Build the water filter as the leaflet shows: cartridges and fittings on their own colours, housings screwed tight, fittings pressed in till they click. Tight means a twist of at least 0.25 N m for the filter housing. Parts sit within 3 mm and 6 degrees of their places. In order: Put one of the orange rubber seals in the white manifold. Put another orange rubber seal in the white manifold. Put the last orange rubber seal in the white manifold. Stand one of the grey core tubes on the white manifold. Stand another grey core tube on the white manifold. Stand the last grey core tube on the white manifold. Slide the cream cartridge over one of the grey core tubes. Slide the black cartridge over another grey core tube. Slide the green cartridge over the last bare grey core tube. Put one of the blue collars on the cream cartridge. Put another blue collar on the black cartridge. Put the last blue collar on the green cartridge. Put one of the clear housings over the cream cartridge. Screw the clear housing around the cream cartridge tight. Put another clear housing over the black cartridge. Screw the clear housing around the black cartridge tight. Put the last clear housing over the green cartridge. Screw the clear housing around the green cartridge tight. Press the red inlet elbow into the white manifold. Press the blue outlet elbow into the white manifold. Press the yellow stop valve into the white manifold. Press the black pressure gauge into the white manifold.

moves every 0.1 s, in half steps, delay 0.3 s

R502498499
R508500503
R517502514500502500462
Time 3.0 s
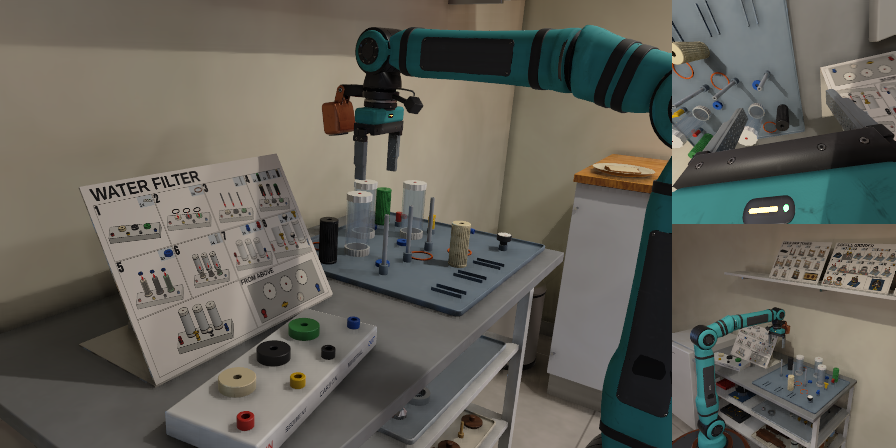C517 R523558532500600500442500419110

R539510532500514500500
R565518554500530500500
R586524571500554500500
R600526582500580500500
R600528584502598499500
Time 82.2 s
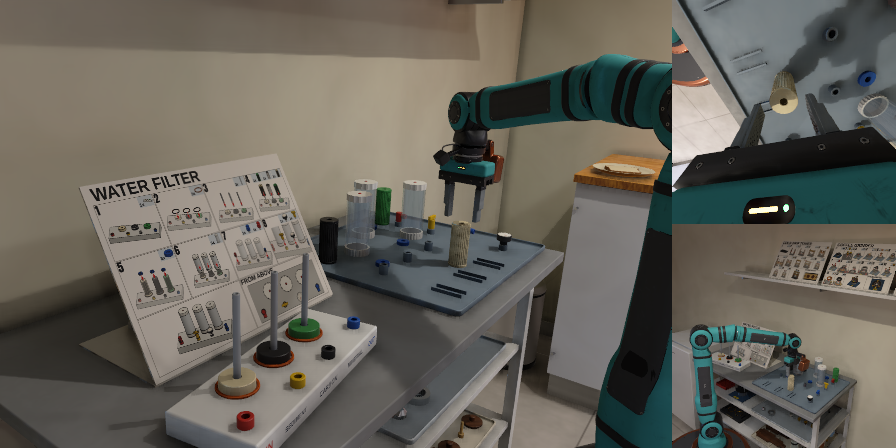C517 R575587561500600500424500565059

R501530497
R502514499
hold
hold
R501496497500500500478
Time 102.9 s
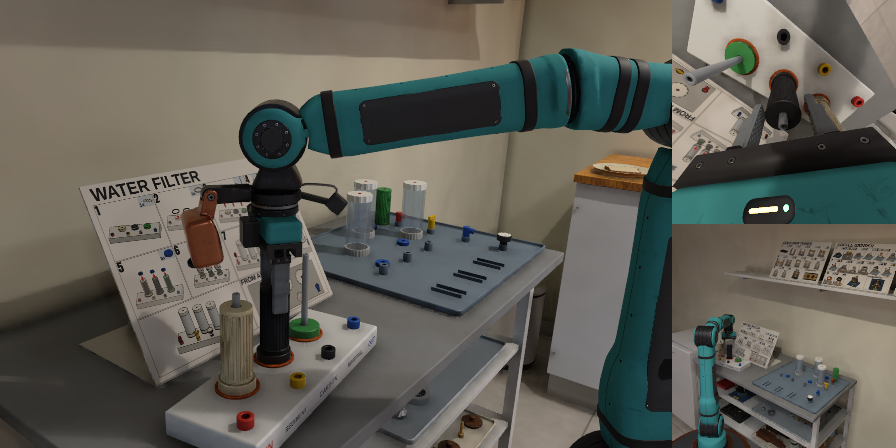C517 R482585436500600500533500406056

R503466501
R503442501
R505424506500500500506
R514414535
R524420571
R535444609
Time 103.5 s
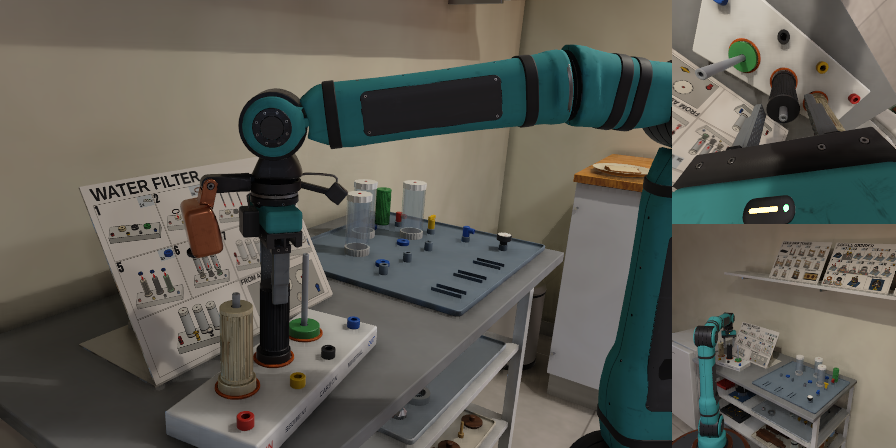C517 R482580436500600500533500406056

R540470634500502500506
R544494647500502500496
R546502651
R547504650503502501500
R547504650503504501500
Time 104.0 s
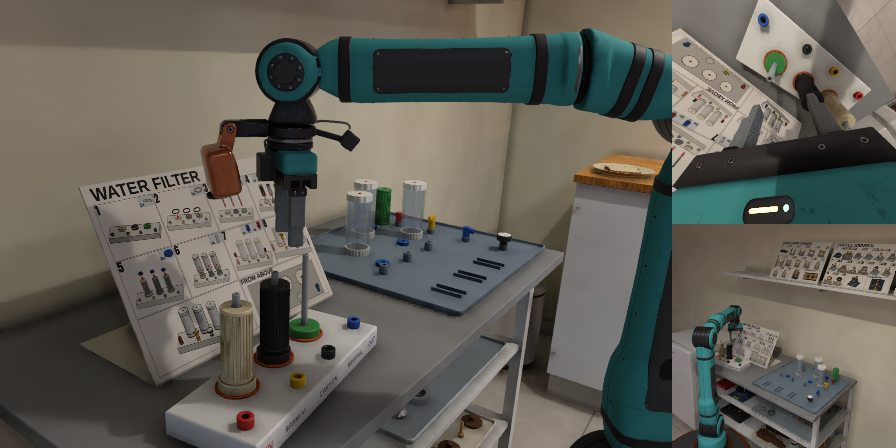C517 R486565453500600500533500406062

R546504651
R546504651502504499500
R546504651502504499500
R546506651504506498500
R546506651504506498500
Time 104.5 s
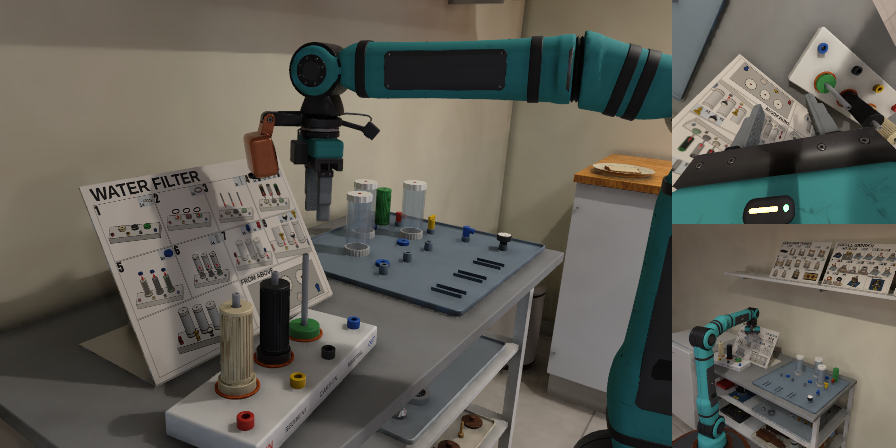C517 R496566487499600499531499405058

R545504649
R545504649502504499500
R546504651502506499500
R546506651502506499500
R546504651502506499500
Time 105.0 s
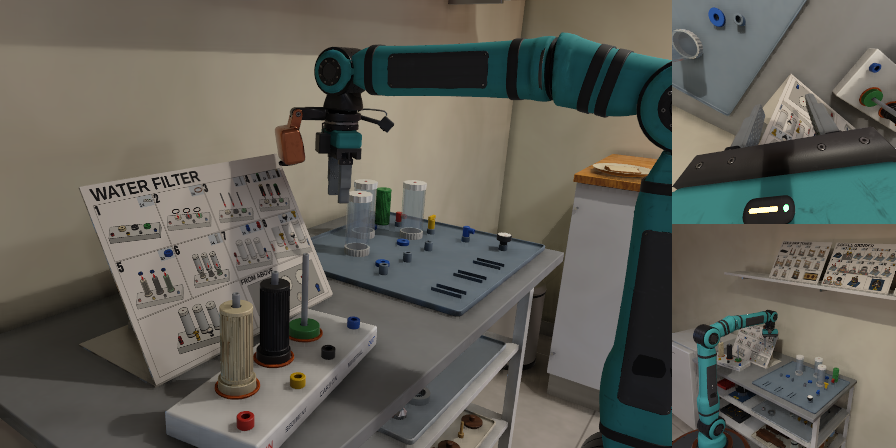C517 R505567522499600499527500404058

R545506649502506499500
R543504650502506499500
R543506650
R543504650502504499500
R545506649502506499500
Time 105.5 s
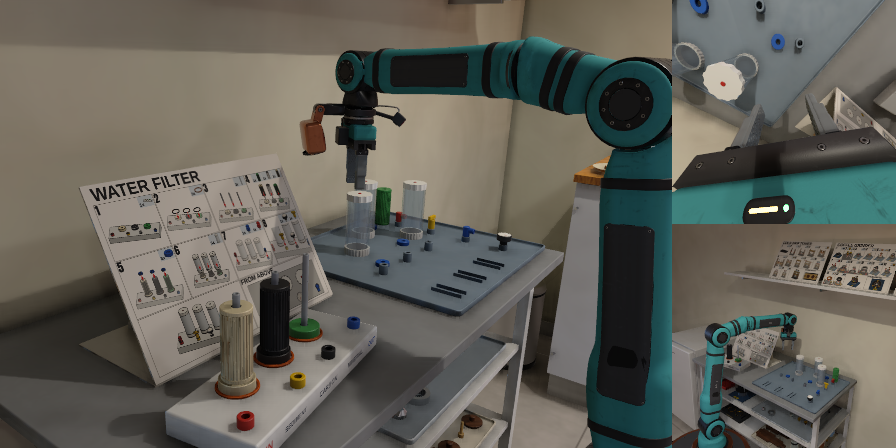C517 R515568556499600499523499403058

R545504649
R545506649504504498500
R543504650
R542504648502504499500
R544506647
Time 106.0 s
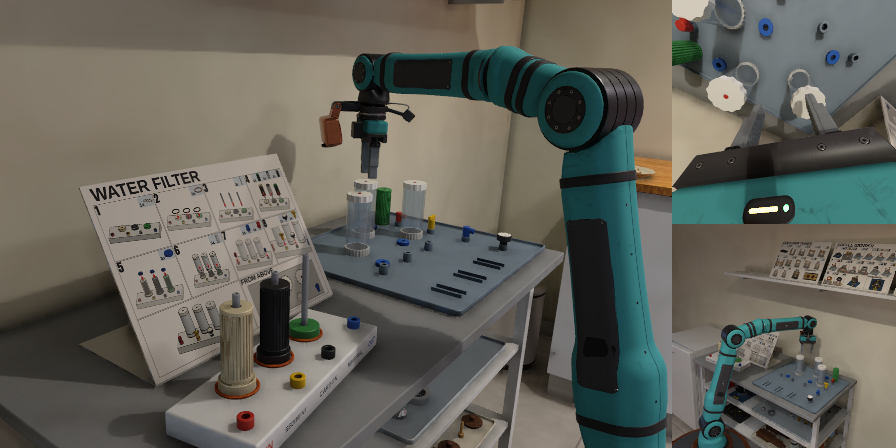C517 R524569590499600499519499402058

R543516645
R542530639
R532554611
R521574574
R510570535
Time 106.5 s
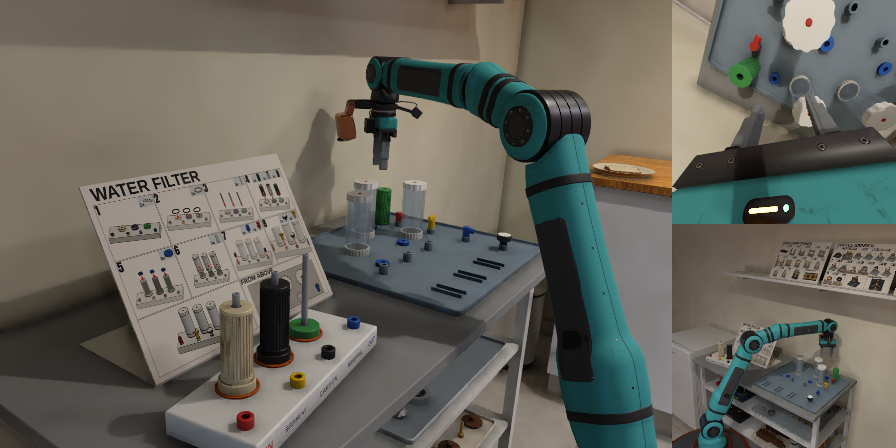C517 R534571624499600499517499401058

R505550511
R502526499
R501510497
hold
R499498498
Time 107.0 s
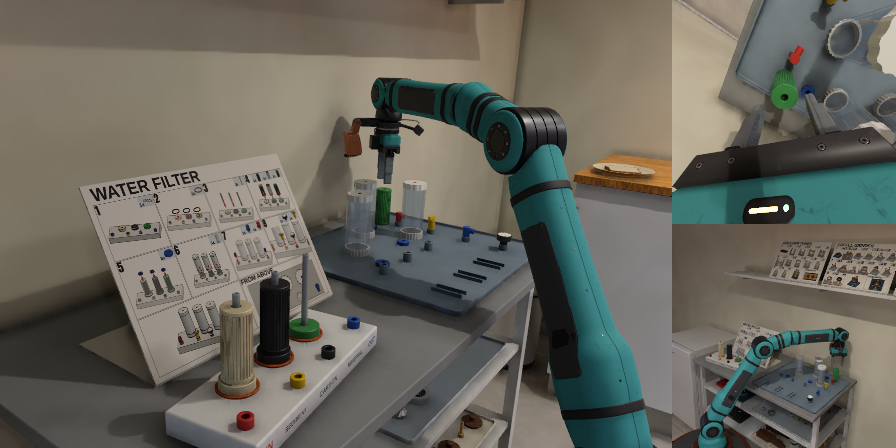C517 R538585641499600499517500401058

hold
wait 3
R499496494
hold
hold
R498496496
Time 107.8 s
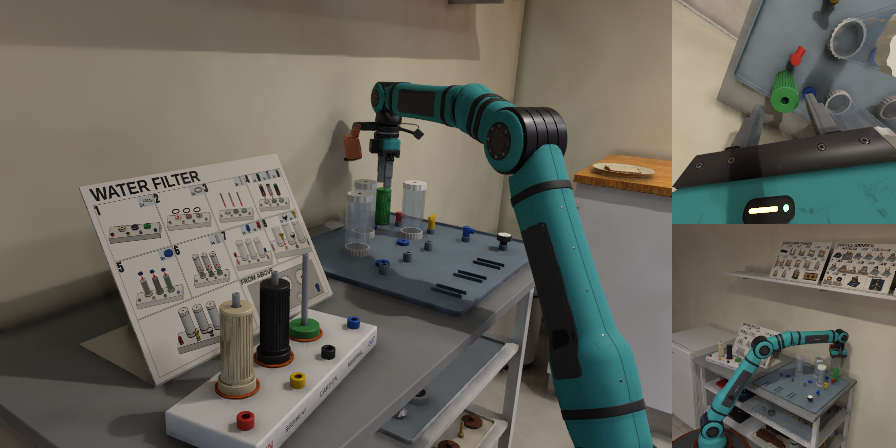C517 R538587641500600500517500401058

hold
hold
R501506497
R503518497
R504534498
R504544498
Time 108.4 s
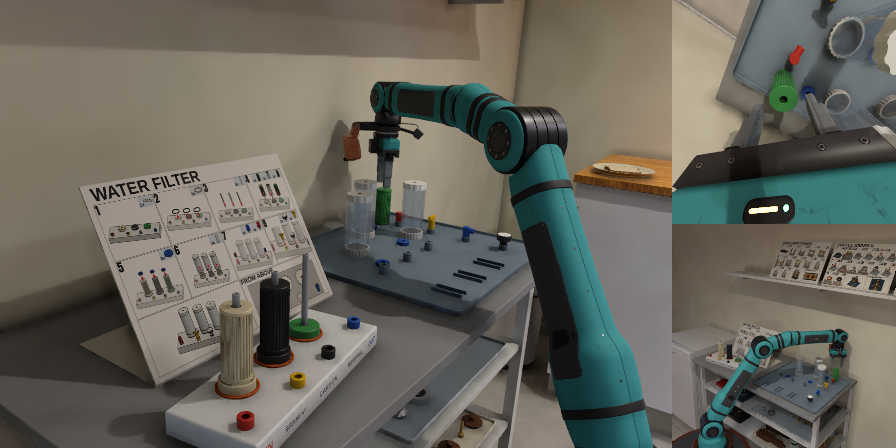C517 R538586640500600500517500401058

R502540499
R501528497
R501512497
hold
hold
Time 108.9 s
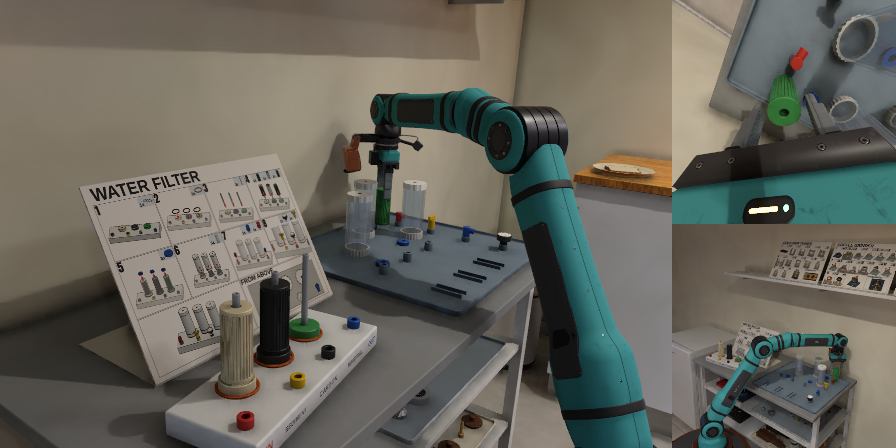C517 R538595641500600500517500401058

R501496497500500500479
hold
hold
hold
hold
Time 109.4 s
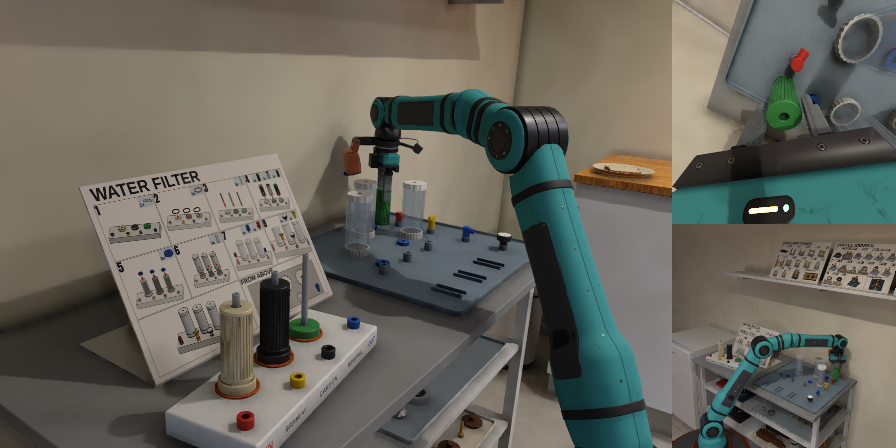C517 R539596640500600500517500401040

R500488496
R500478496
R501460497
R499448498
R499450498
R501462497
R501478497
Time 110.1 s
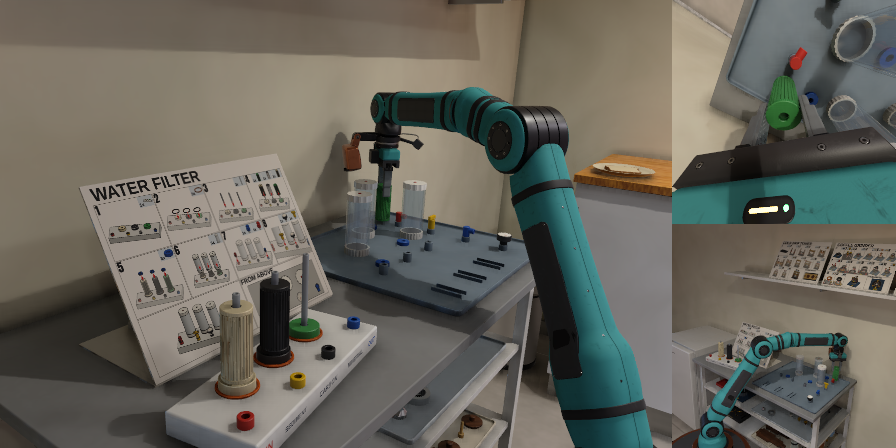C517 R539592640500600500517500401041

hold
hold
hold
R501484497
R501464497
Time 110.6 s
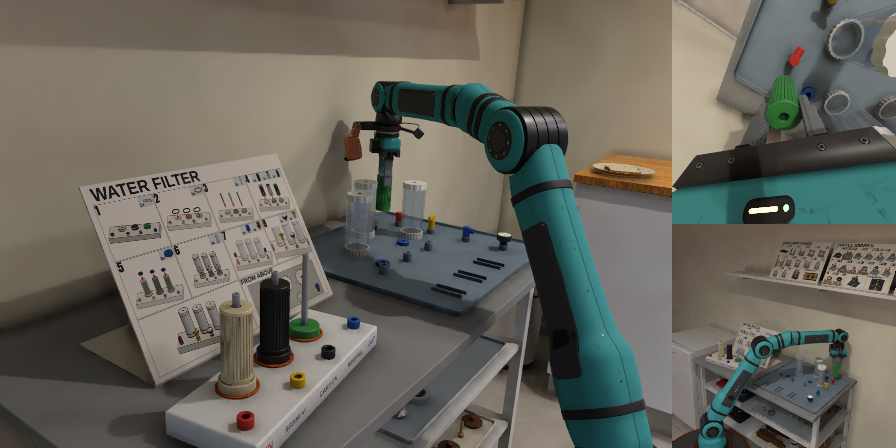C517 R538586640500600500517500401041

R500430496
R498400492
R492380468
R485376439502498499500
R474392402502496499500
R469414376500492500500
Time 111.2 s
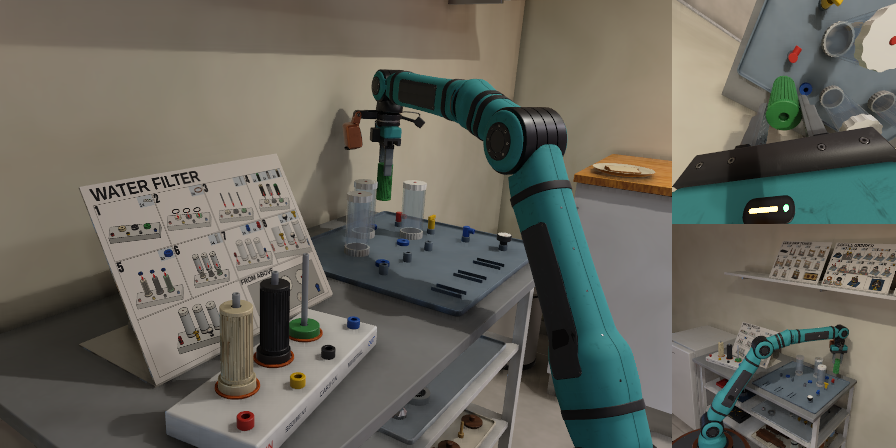C517 R538576640499600500517500401041

R464444360500492500500
R462462352498490501500
R462476350498488501500
R461484348498486501500
R461490348500486500500
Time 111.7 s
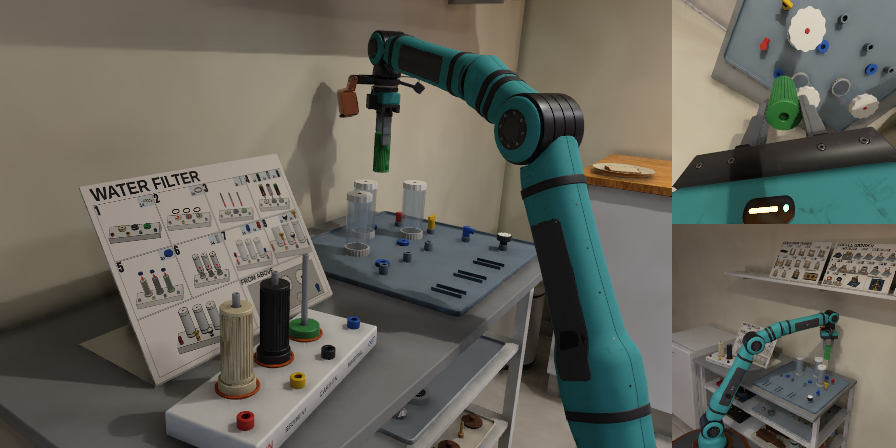C517 R533555619500600501521501402041

R460492347500486500500
R460494347500484500500
R462494346498484501500
R462494348498484501500
R461494348499484503500
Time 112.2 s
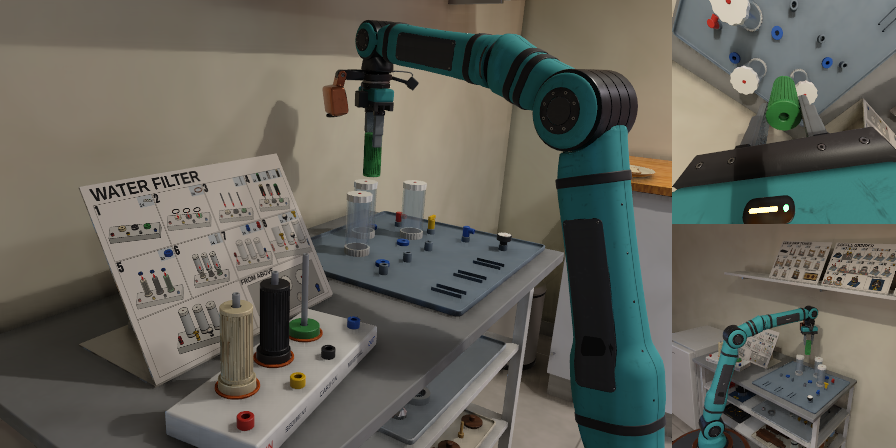C517 R524552585500600501530501405041

R461494348499482503500
R460494347498482501500
R460492347498484501500
R459494349498484501500
R461494348498484501500
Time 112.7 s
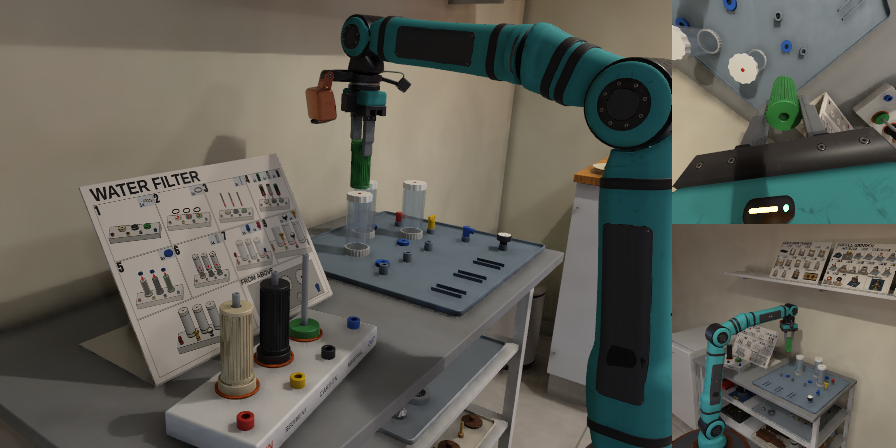C517 R516551550500600501543501410041

R461494348498484501500
R461494348498486501500
R461494348498486501500
R461494348498488501500
R461496348498490501500
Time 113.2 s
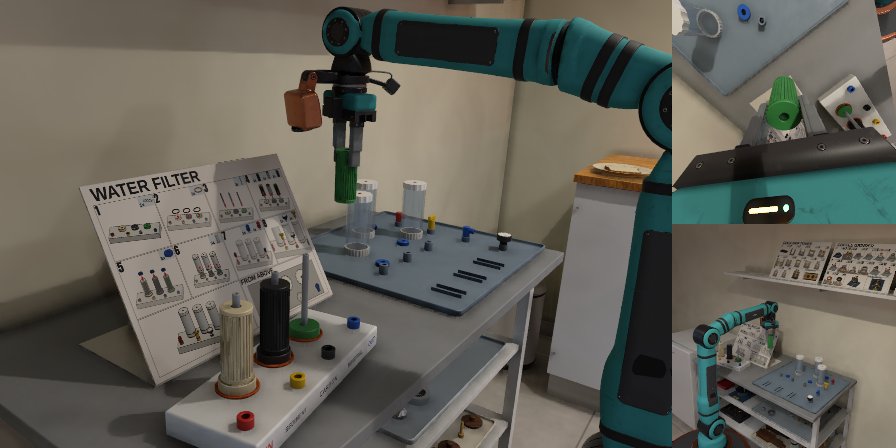C517 R507550516500600501554501416041

R459498349498492501500
R460500351498494501500
R462504361498494501500
R468508378
R477512412
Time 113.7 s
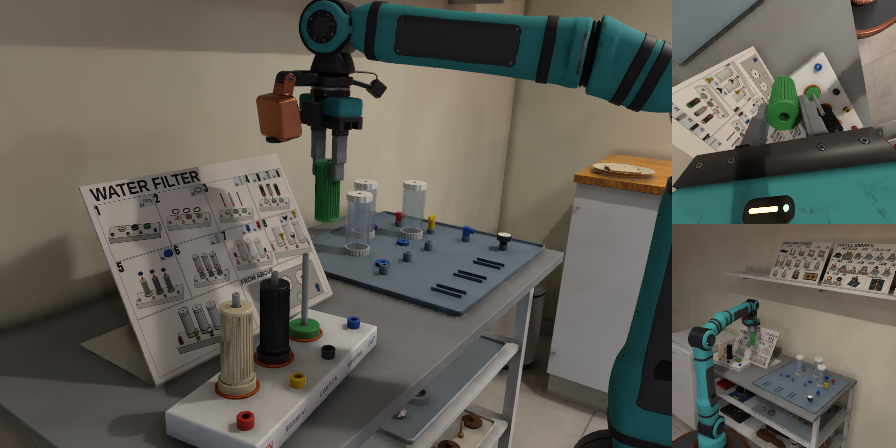C517 R498550482500600501561501421041

R486512445
R495508474
hold
hold
hold
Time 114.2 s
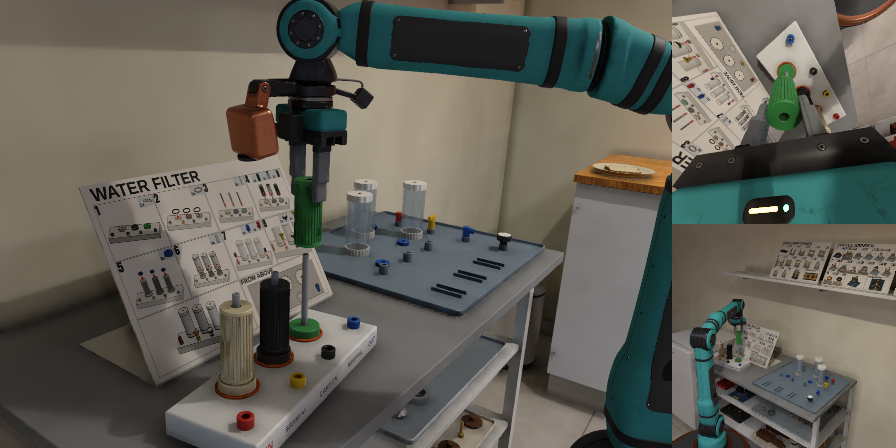C517 R492553457500600501564501423041

hold
hold
R503498501
R503498503
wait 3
R503504501
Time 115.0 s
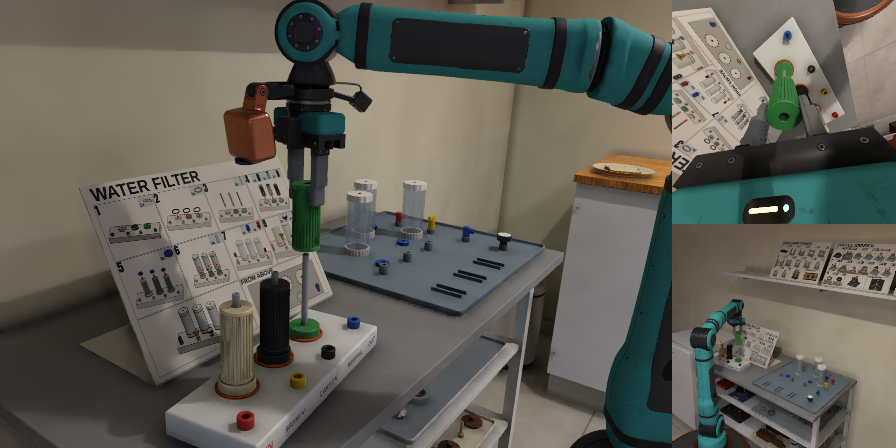C517 R492553456500600500564500423041

R503512501
R502516499
R502520499
R504528498
R504540500
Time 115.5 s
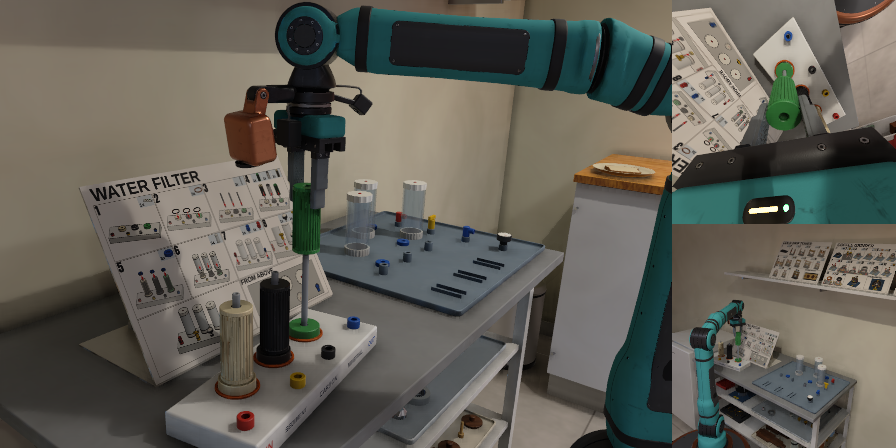C517 R492555456500600500564500423041

R503556501
R502572499
R502580499
R502582499
R503574501
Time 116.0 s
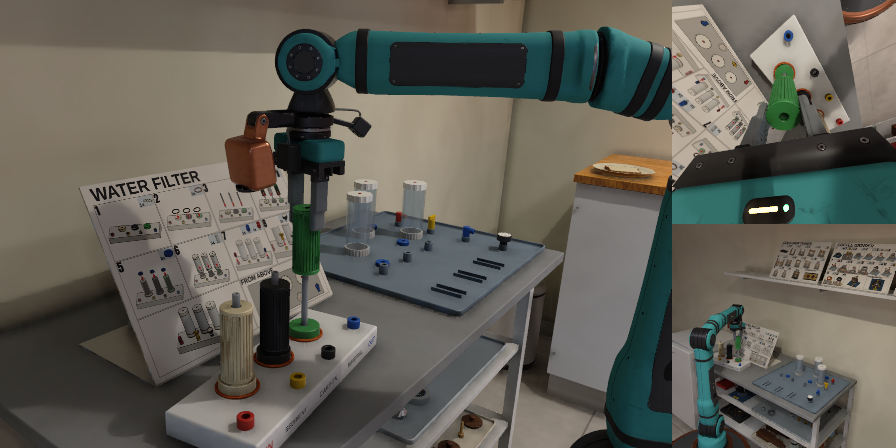C517 R492564456500600500564500423041

R503566501
R504548500
R504530498
R502512499
hold
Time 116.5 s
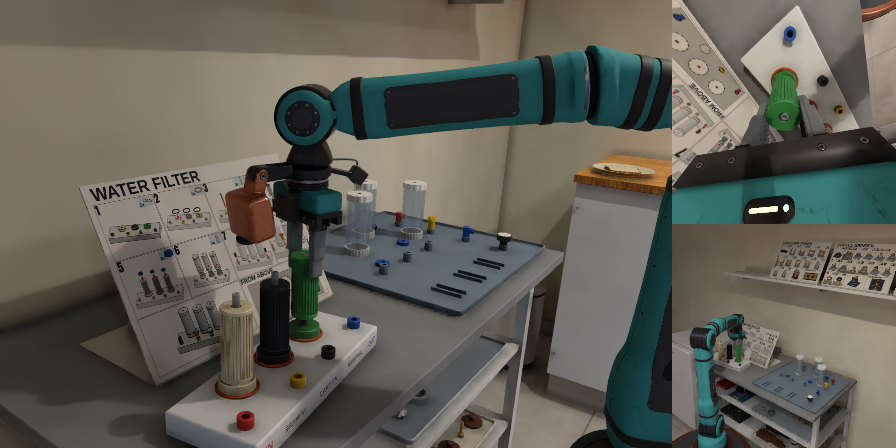C517 R492582456500600500563500423041

hold
hold
R503500501500500500515
hold
hold
hold
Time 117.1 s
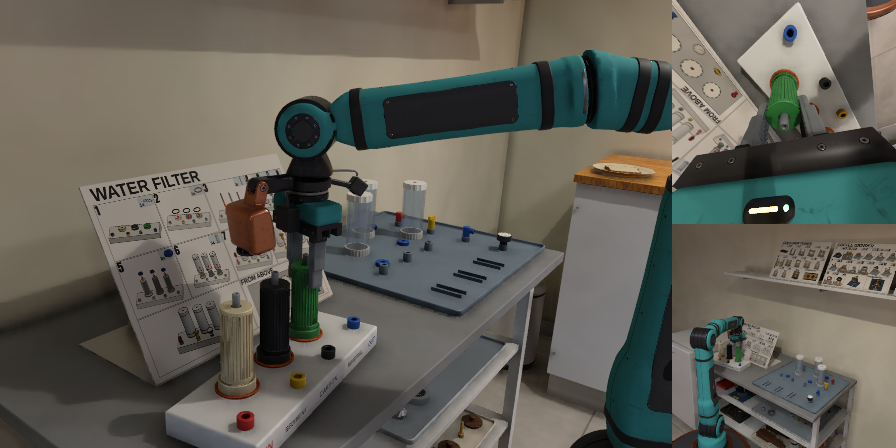C517 R492585456500600500564500423041

R502494499
R502482499
R502466499
R502442499
R505424506500500500491
R519428542500498500500
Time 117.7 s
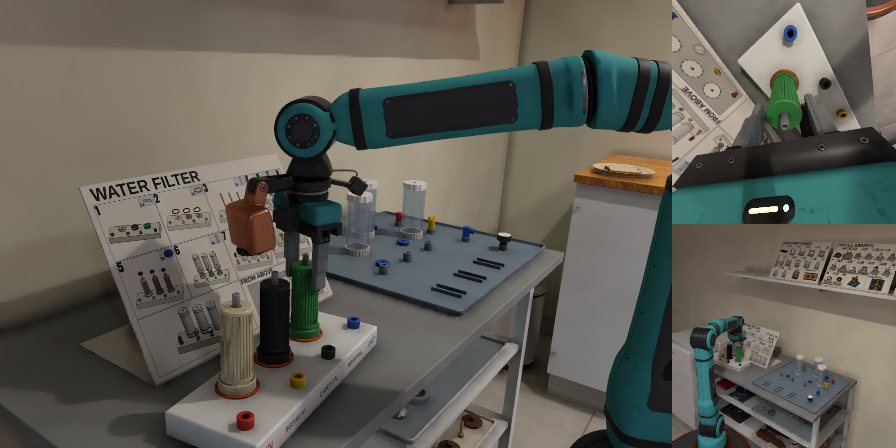C517 R492584456500600500564500423056

R536448583500494500500
R552480617500488500500
R558506634500480500500
R560524640500470500500
R561534641500464500500
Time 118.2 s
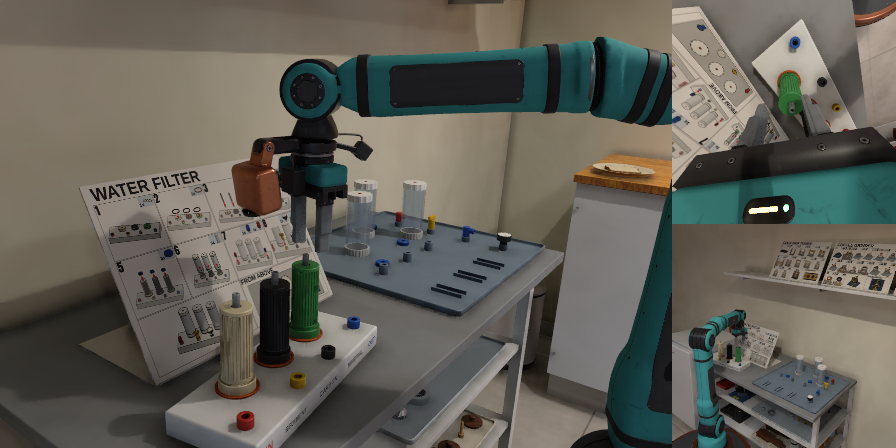C517 R494571463500600500565500424047

R561538641502458499500
R561540641502456499500
R561540641503454501500
R561540641503454501500
R560540640504454498500
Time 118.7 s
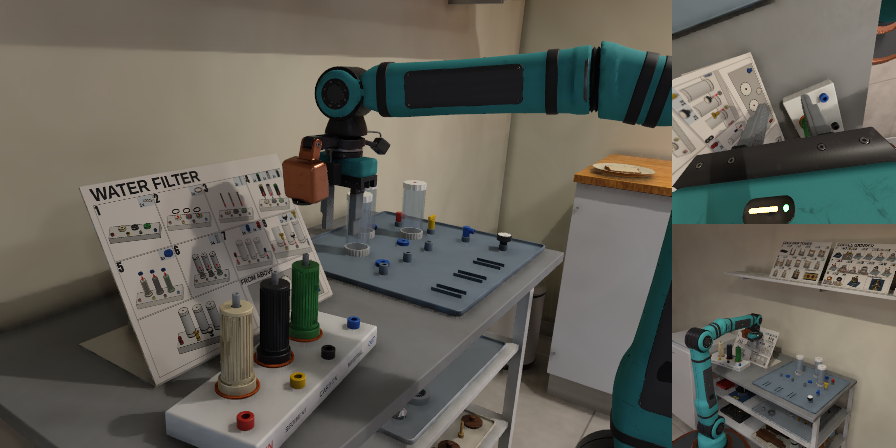C517 R507576494500600499580499440047

R560542640504456498500
R560544640504462498500
R559546638502468499500
R554546627502476499500
R547544611502484499500
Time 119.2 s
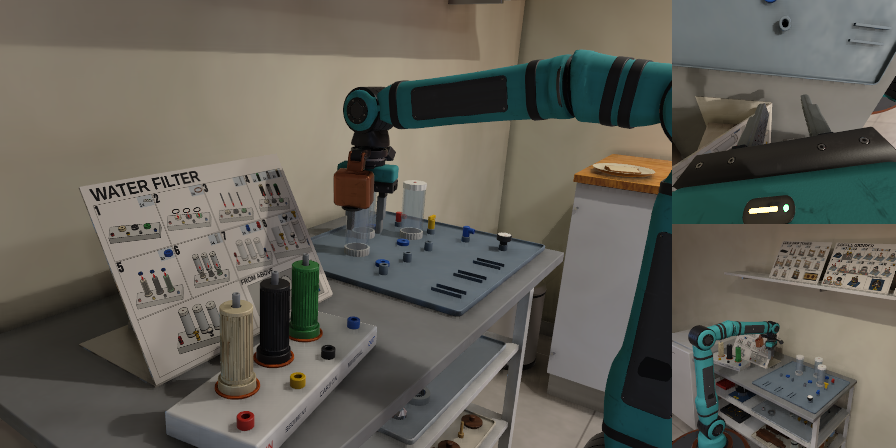C517 R519585526499600499596500472047

R536538578
R522530547
R511516519
R503506505
hold
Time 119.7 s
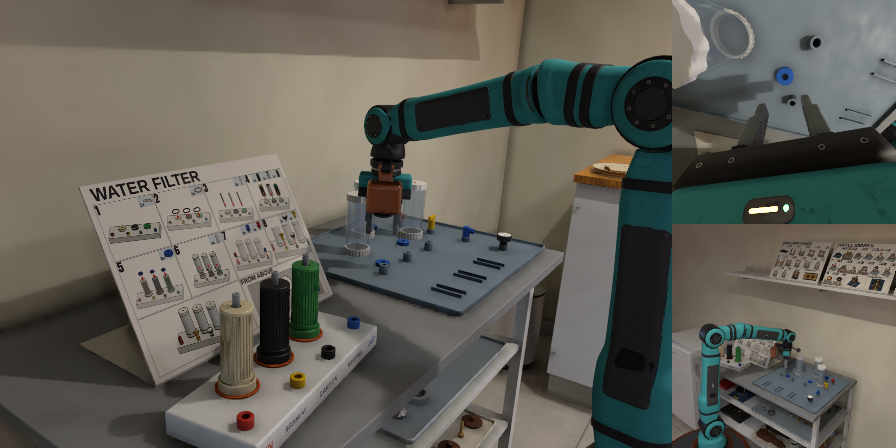C517 R530595553499600499599501490047

hold
hold
hold
R500498496
hold
hold
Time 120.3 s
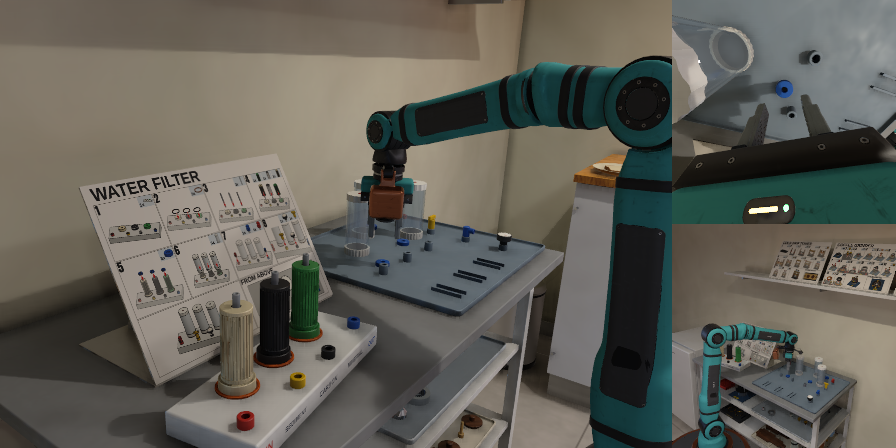C517 R531598556500600500599500490047

hold
R501508497
R501520497
R501544497
R501562497
R502568499
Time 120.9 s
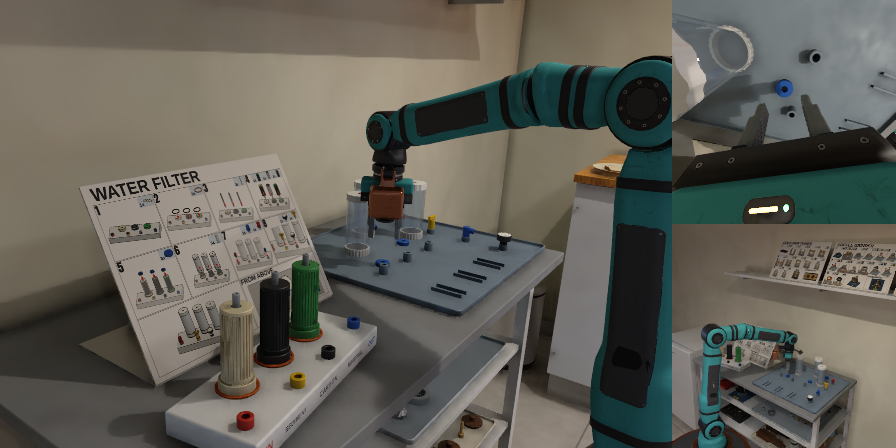C517 R531598555500600500599500490047

R501558497
R501538497
R501524497
hold
hold
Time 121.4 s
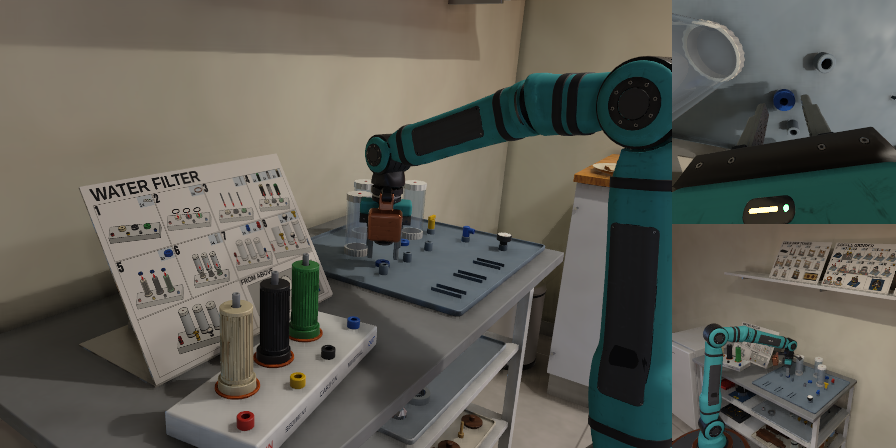C517 R531611555500600500599500490047

hold
R501498497500498500481
hold
hold
hold
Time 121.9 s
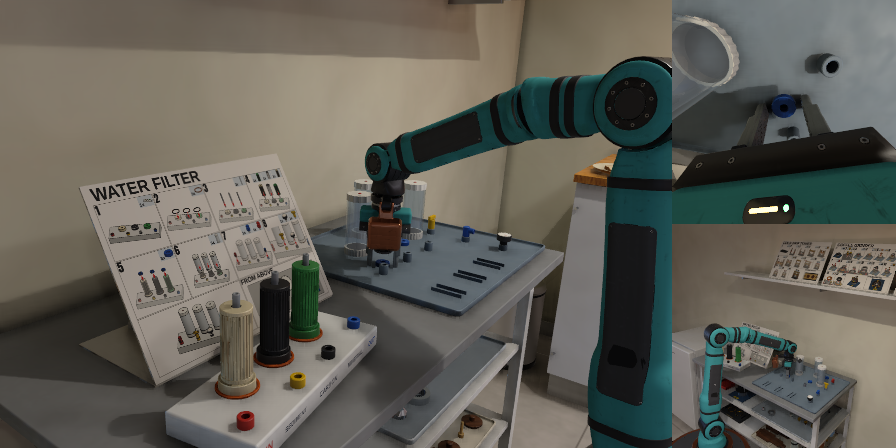C517 R532614555500600500599500490046

R500492500
R500484500
R501470497
R501454497
R501450497
R500456500
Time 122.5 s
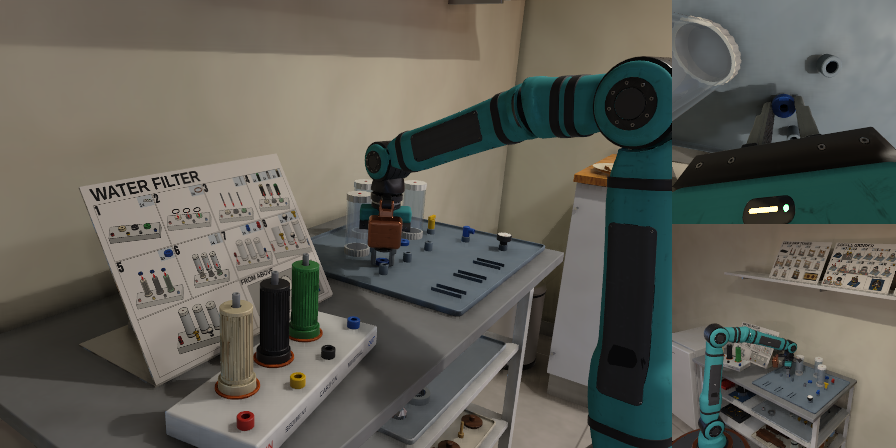C517 R531613555500600499600500491030

R501472497
hold
hold
hold
R502484499
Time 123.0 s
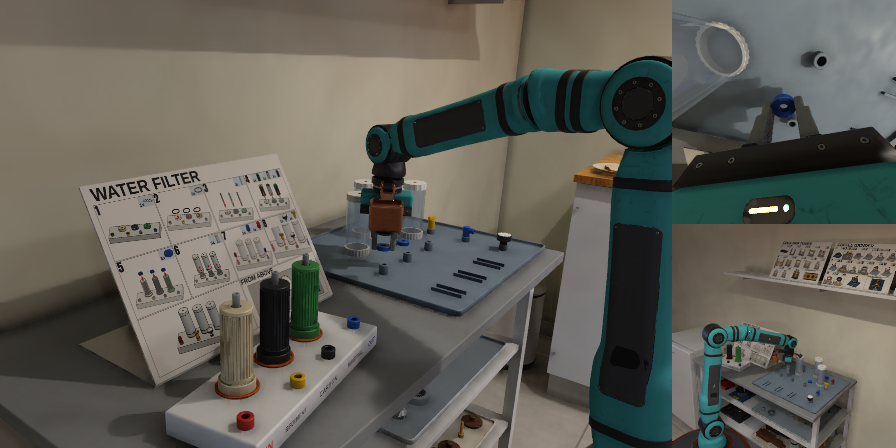C517 R531604555500600499600500491030

R501464497
R498432492
R493408479
R476402443
R461414406500498500500
R448438374500496500500
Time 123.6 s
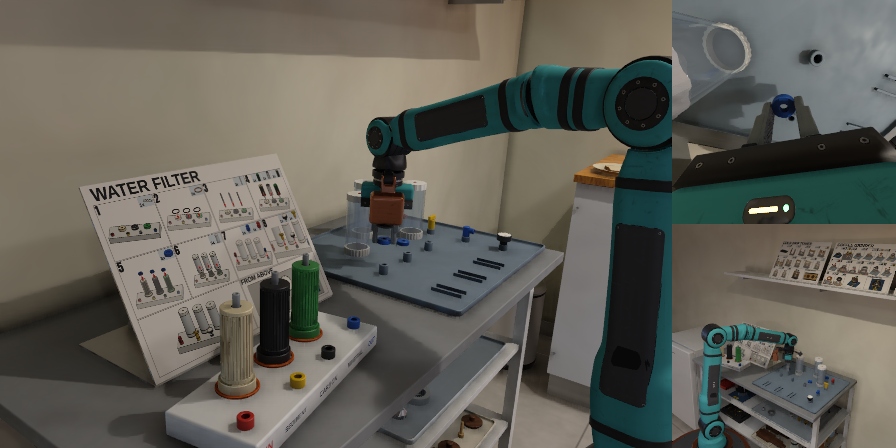C517 R531599555500600499600500491030

R442456361500492500500
R438470357500488500500
R440474356498484501500
R440476356498482501500
R440474356498480501500
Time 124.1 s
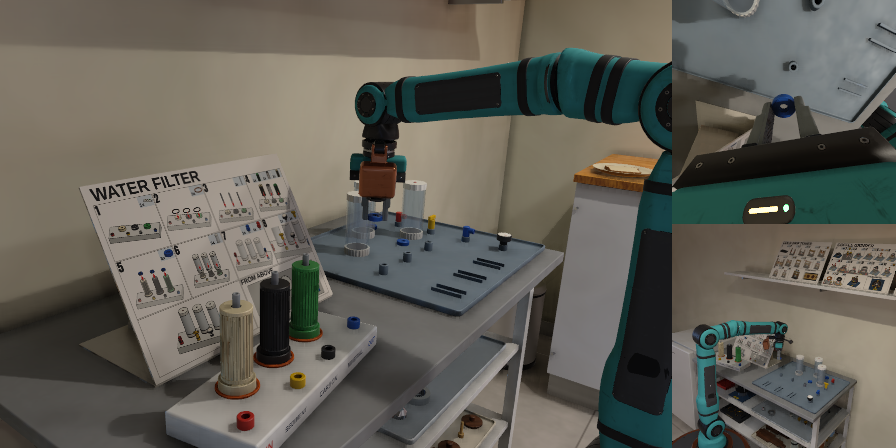C517 R523582534500600500600500493030

R439474354498478501500
R439474354498478501500
R440474356498476501500
R440474356498476501500
R440476356498476501500
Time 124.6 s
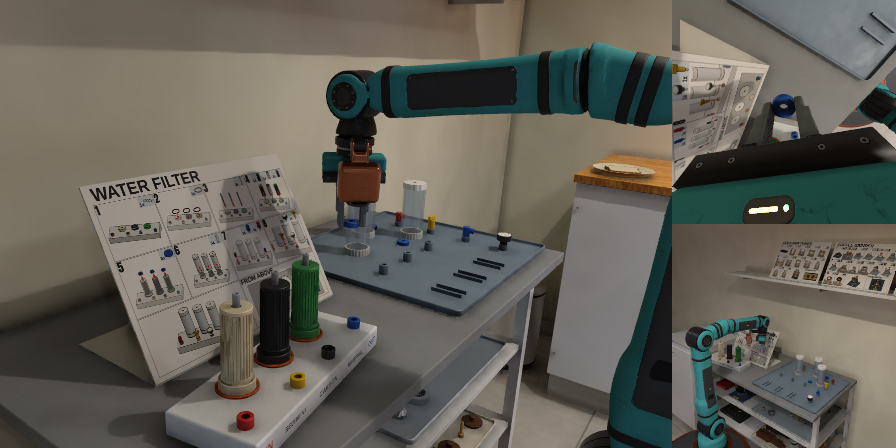C517 R509576502501600500600499507030

R440476356498478501500
R440474356496478502500
R440474356496478502500
R440476356498480501500
R437476355498484501500
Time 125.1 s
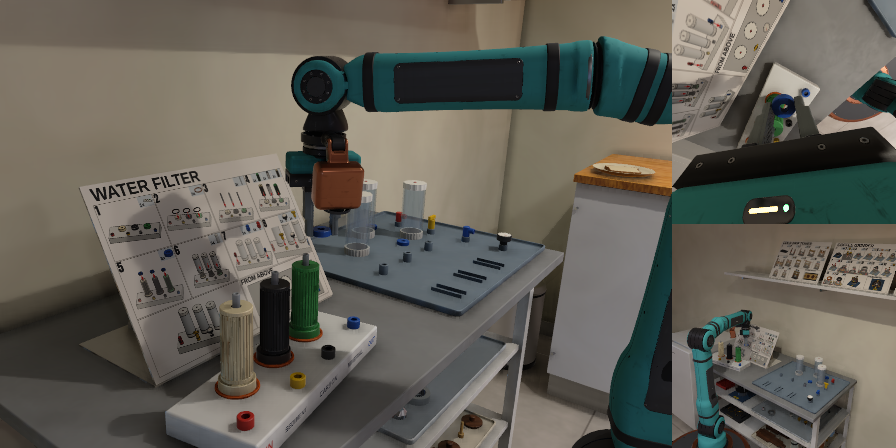C517 R496570469501600501597499525030

R437476355498488501500
R441480358498490501500
R446494369498492501500
R454510387
R468522422
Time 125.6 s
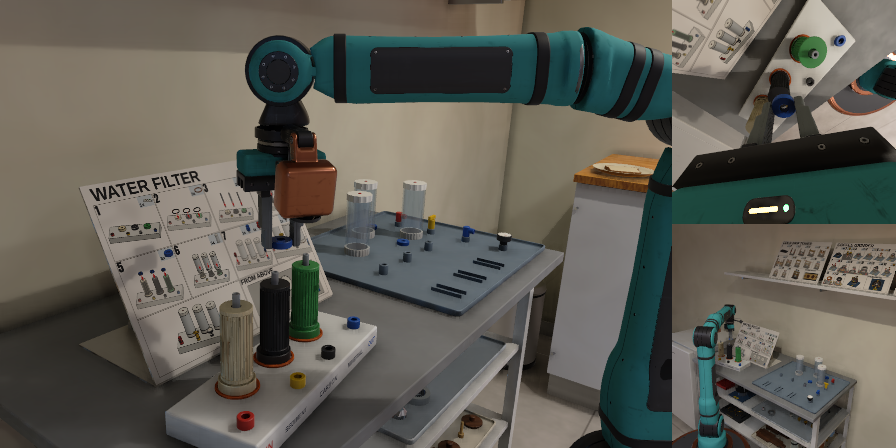C517 R482565437500600501592499538030

R484528457
R495520485
hold
R500502500
hold
